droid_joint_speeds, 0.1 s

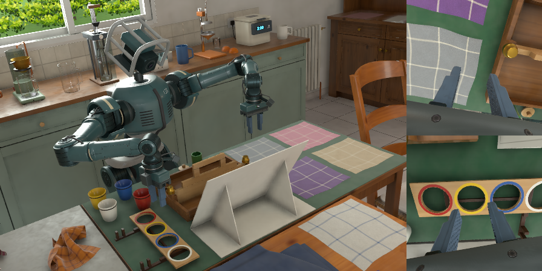R joints 93 58 -86 93 -90 96 -53, 489 -328 132, 2 -2 -100, 100 -2 2, 39. L joints 113 46 -104 96 -73 92 -146, 477 226 190, 0 0 -100, -25 -97 0, 39. Torso joints 302. Base. Camera 1496 -1046 901, -66 63 -41, 71 69 -9

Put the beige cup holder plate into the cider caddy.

[0.18, -0.02, -0.32, -0.28, 0.09, -0.15, 0.30, 0.64, 0.00, 0.00, 0.00, 0.01, 0.00, -0.01, 0.00, 0.64, 0.003, 0.000, 0.000, 0.00]
